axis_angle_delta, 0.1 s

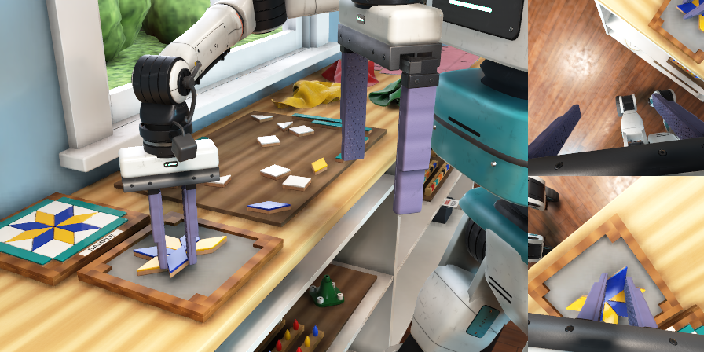R 534 -67 44, 0 0 -100, 100 5 0, 30. L 340 180 252, 0 0 -100, 0 -100 0, 128. Base. Camera 571 701 485, -20 -90 -39, -97 22 -2

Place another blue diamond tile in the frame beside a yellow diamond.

right position: 0.0 0.0 -0.5; gripper: 2.4
left position: 0.0 0.0 0.0
base: 0.0 0.0 0.0
